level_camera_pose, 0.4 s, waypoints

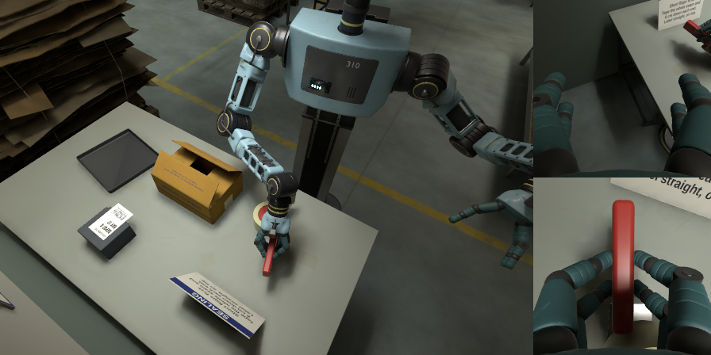R 47 819 352, -10 86 -50, -98 0 19, 15, tips 19 -14 130, 19 17 130, -19 16 131, -19 -16 130. L 513 580 286, -63 65 -44, -57 0 82, 112, tips 19 66 131, 19 -66 131, -19 -65 131, -19 66 131. Base. Camera 914, 3 79 61, 100 -4 0
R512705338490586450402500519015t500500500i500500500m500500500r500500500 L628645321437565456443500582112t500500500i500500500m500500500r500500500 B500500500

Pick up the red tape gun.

R512676338490587451402500519001t500527485i500460473m500459471r500539473 L628645322437565457443500582112
